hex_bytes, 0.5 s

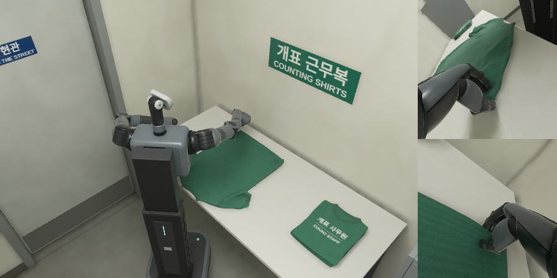R 123 1651 1960, -1 100 -2, -52 1 86, 26, tips 17 25 124, 25 67 125, 6 69 125, -14 67 121. L -255 1649 1775, 0 100 0, -76 0 65, 28, tips 17 -24 124, 26 -69 124, 6 -69 124, -14 -67 121. Base. Camera 1668, -2 65 76, 100 4 0

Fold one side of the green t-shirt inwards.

7FF7C8808800800800E727FF8647F87F879D8068007958058077B78018047C5803800800800E127FC78D8077EB87980980086980380784E800800800800
